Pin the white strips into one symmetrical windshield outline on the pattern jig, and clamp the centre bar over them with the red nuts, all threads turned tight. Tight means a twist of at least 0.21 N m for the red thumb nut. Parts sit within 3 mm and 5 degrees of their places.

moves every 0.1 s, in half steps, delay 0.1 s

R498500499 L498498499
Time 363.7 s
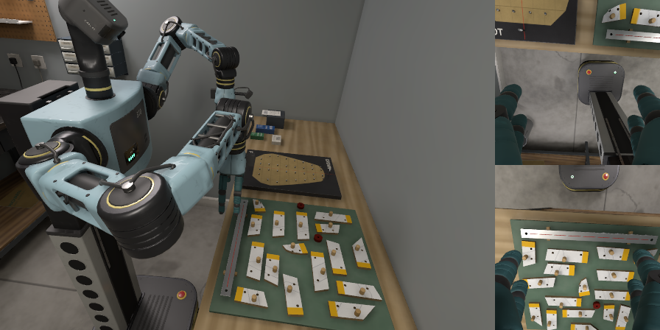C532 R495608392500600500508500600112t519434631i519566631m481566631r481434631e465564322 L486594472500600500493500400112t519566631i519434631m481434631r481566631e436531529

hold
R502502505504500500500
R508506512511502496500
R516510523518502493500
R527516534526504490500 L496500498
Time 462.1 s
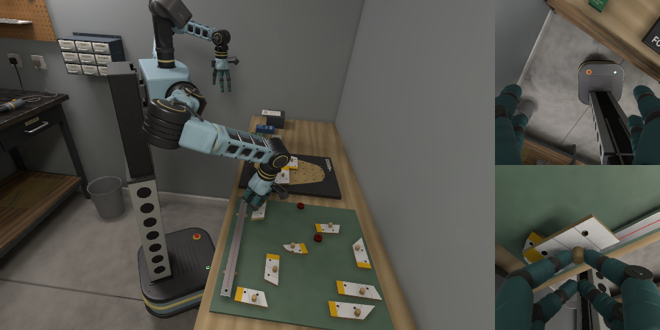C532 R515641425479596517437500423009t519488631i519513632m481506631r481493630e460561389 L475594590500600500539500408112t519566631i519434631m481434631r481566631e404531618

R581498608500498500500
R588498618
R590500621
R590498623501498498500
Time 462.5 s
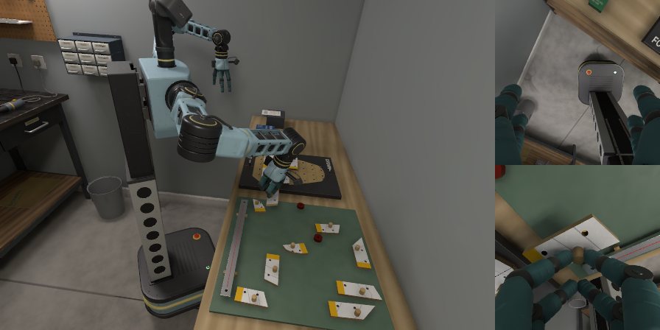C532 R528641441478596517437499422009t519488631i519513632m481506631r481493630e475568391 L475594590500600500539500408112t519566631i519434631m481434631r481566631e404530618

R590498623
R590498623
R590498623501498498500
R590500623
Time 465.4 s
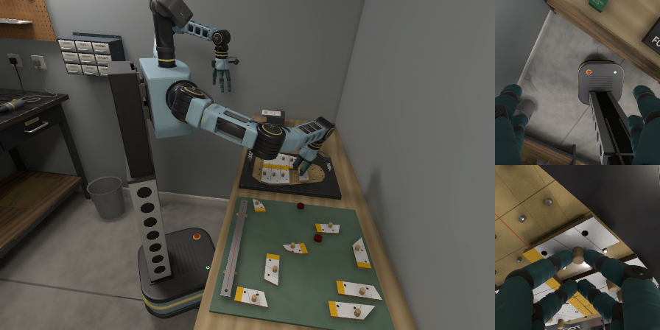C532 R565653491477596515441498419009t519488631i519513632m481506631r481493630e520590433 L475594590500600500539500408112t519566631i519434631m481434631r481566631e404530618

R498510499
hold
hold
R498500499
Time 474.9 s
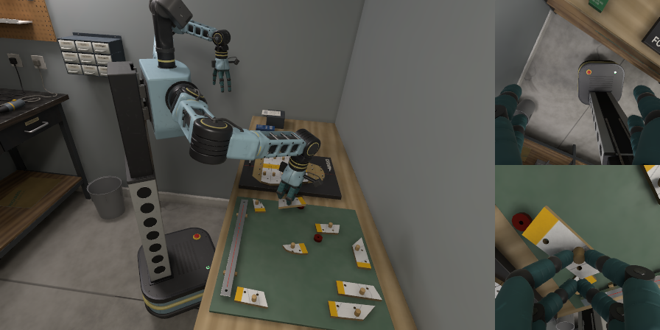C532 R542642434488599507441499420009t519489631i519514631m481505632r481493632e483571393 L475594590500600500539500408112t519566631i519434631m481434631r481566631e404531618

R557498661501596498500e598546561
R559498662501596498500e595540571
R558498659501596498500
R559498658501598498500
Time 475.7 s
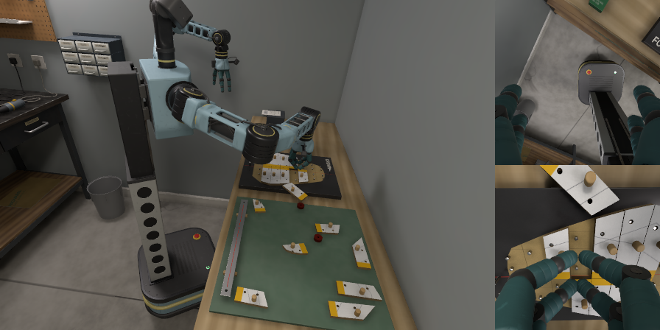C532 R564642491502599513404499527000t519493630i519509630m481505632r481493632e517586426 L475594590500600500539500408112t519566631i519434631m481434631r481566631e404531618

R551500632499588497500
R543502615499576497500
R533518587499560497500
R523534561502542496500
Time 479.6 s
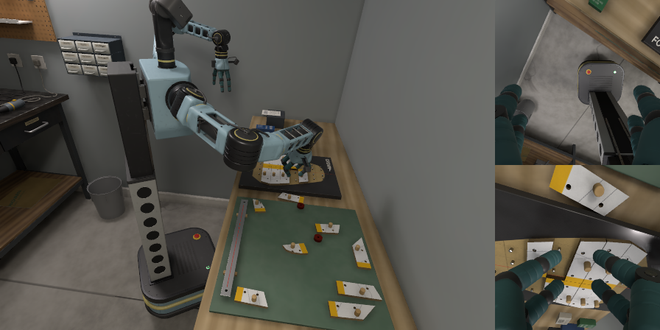C532 R554643471492593535403501477032t519476631i519524631m481523631r481477631e499581403 L475594590500600500539500408112t519566631i519434631m481434631r481566631e404531618

R478552451505468504500
R487530475
hold
R496500498500498500500
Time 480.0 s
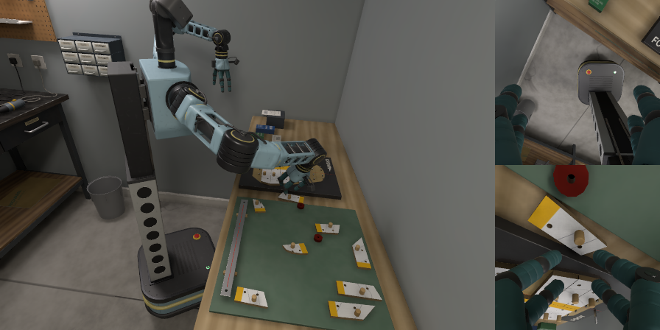C532 R549653460481591537411500455032t519476631i519524631m481523631r481477631e497582401 L475594590500600500539500408112t519566631i519434631m481434631r481566631e404531618

hold
hold
R498512499t500505500i500495500m500495500r500505500
R497524501
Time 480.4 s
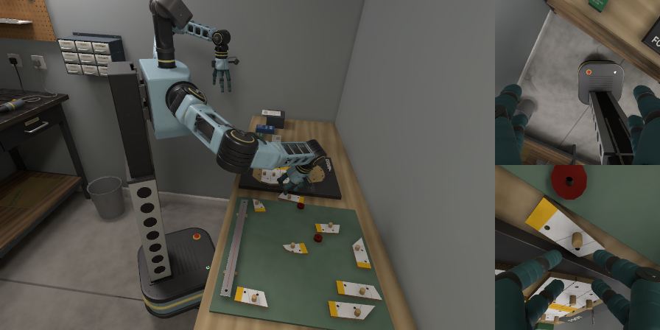C532 R549653460481591537411500454031t519476631i519524631m481523631r481477631e497582401 L475594590500600500539500408112t519566631i519434631m481434631r481566631e404531618

R496530500t500505500
R497526501t500505500i500495500m500495500r500505500
R497518501t500505500i500495500m500496500r500505500
R497512501t500505500i500495500m500496500r500505500
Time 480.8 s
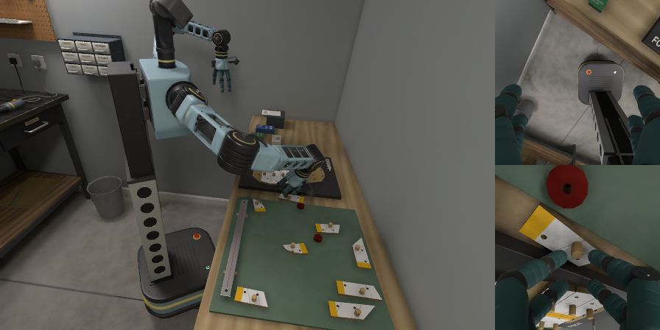C532 R549658460481591537411500454019t519483631i519518631m481518631r481483631e498583402 L475594590500600500539500408112t519566631i519434631m481434631r481566631e404531618

Rt500505500i500495500m500496500r500505500
Rt500505500i500495500m500496500r500505500
Rt500505500i500495500m500496500r500505500
Rt500499500i500501500m500496500r500505500
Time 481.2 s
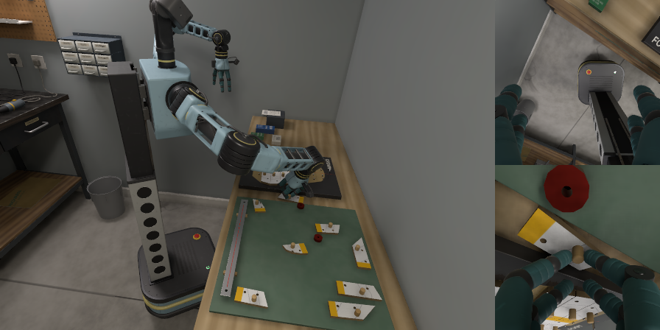C532 R549659460481591536411500454010t519488631i519514631m481513631r481488631e498584402 L475594590500600500539500408112t519566631i519434631m481434631r481566631e404531618

Ri500500499m500496500r500505500
Rt500499499i500500499m500496500r500505500
Rm500496500r500504500
Rm500496500
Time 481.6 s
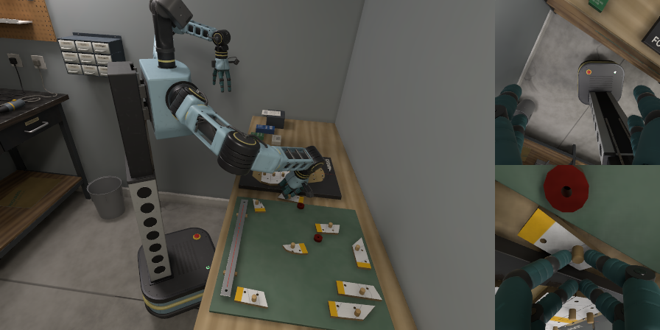C532 R549659460481591536411500454012t519487631i519514631m481509631r481494631e498584402 L475594590500600500539500408112t519566631i519434631m481434631r481566631e404531618

Rt500501499i500498499m500499499r500502499
Rt500504499i500495499m500496498r500505498
hold
Ri500495499
Ri500495498
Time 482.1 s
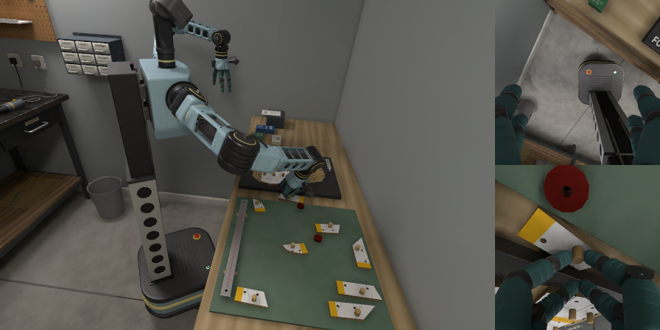C532 R549659460481591536411500454009t519488631i519513631m481508631r481495631e498584402 L475594590500600500539500408112t519566631i519434631m481434631r481566631e404531618

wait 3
R498494499
R498488499
R498476499
R497464501
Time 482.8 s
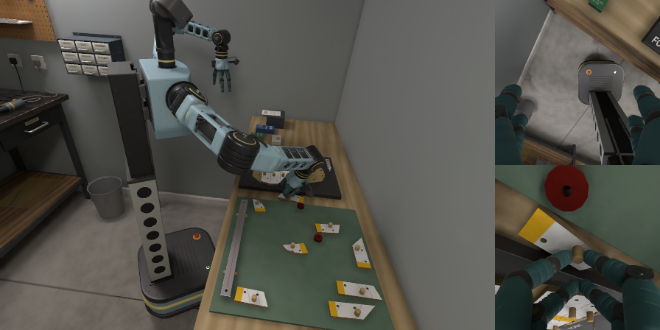C532 R549658460481591536411500454009t519488631i519513631m481508631r481495631e498583402 L475594590500600500539500408112t519566631i519434631m481434631r481566631e404531618

R497452501
R497444501
R497448501
R498454504500502500500
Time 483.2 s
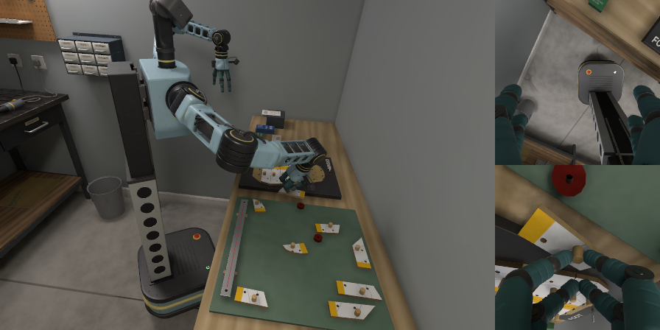C532 R549650460482591536411500455009t519488631i519513631m481508631r481495631e497581401 L475594590500600500539500408112t519566631i519434631m481434631r481566631e404531618

R504452515500508500500
R510448531500520500500
R521458555500536500500
R530476581500554500500
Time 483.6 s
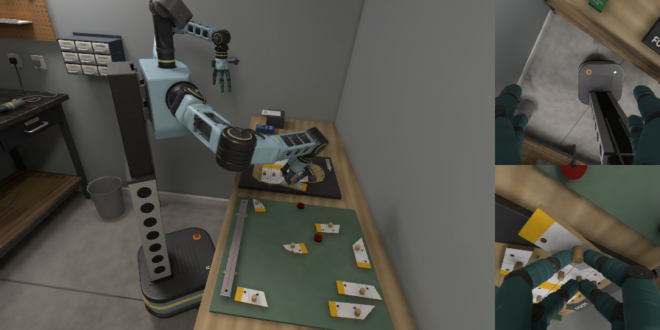C532 R551642465485591538407500464009t519488631i519513631m481508631r481495631e497580401 L475594590500600500539500408112t519566631i519434631m481434631r481566631e404531618

R542492606500570500500
R549498625500584500500e553522548
R553498636502590501500
R556496639503594499500
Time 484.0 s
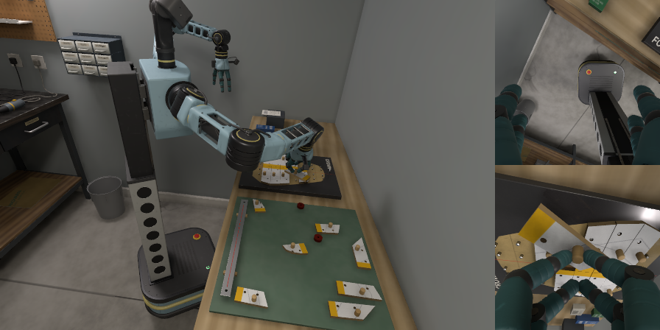C532 R560641484502592540400499508009t519488631i519513631m481508631r481495631e505584408 L475594590500600500539500408112t519566631i519434631m481434631r481566631e404531618

R556496639503594497500
R554498634502594496500
R548498622502586496500
R542502606502576496500
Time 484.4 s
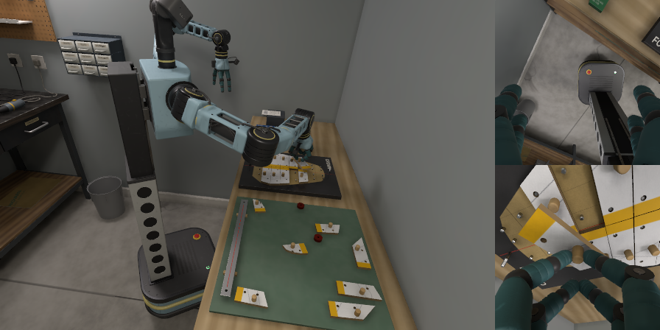C532 R569641504520592535415499552009t519488631i519513631m481508631r481495631e513587419 L475594590500600500539500408112t519566631i519434631m481434631r481566631e404531618

R531518582502560496500
R522532558501542498500
R512532532501524498500
R505522513
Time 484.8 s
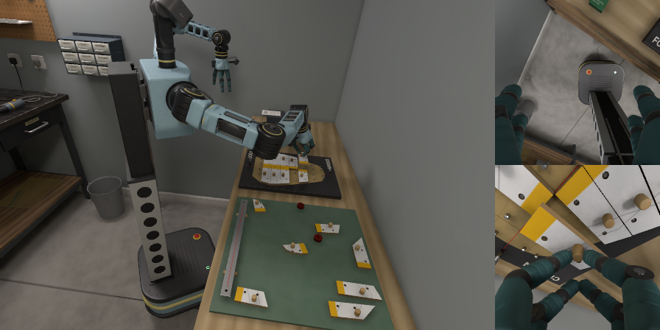C532 R575645518531591526438499578009t519488631i519513631m481508631r481495631e521591436 L475594590500600500539500408112t519566631i519434631m481434631r481566631e404531618

R499512502499504497500
hold
hold
hold
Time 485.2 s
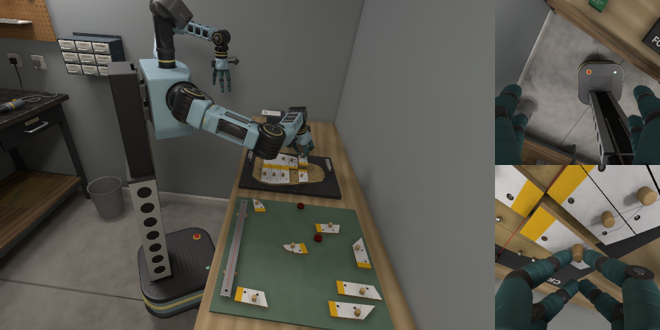C532 R575646518533591525439500579009t519488631i519513631m481508631r481495631e521592437 L475594590500600500539500408112t519566631i519434631m481434631r481566631e404531618

R498508499496500500500
R498516499491500500500
R498520499
R498520499
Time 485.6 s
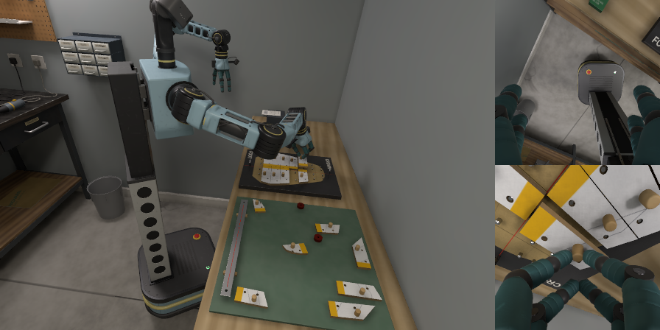C532 R575649518532592522439502579009t519488631i519513631m481508631r481495631e521593439 L475594590500600500539500408112t519566631i519434631m481434631r481566631e404531618

R498516499
R498514499
R496512498
R496512498
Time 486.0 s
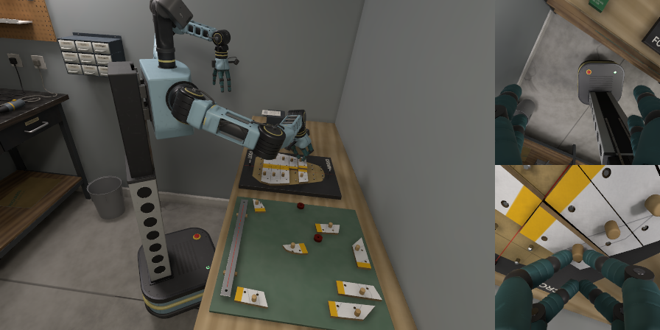C532 R575651519532592522439503579009t519488631i519513631m481508631r481495631e521594439 L475594590500600500539500408112t519566631i519434631m481434631r481566631e404531618

R496512498
R496510498
hold
hold
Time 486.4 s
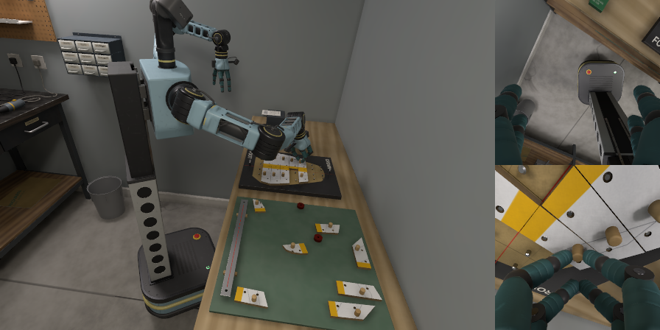C532 R575653519532592522439503579009t519488631i519513631m481508631r481495631e521594439 L475594590500600500539500408112t519566631i519434631m481434631r481566631e404531618

hold
Rt500502499i500498499m500498499r500502499
R498498499t501500500i500501500m500501500r500501500
R498490499t500498500i500502500m500502500r500498500
R498478499t500496500i500504500m500504500r500495500
R498462499t500489500i500511500m500512500r500484500
R499450497i500510500m500513500r500483500
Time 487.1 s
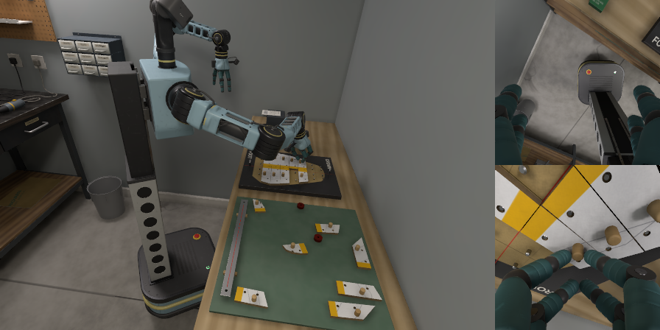C532 R574651518532592522439503579015t519485631i519516631m481511631r481492631e521594439 L475594590500600500539500408112t519566631i519434631m481434631r481566631e404531618

R501442483498502499500i500506500m500511500
R503444464499506502500t500498500
R506460433498508505500
R508480403497512507500
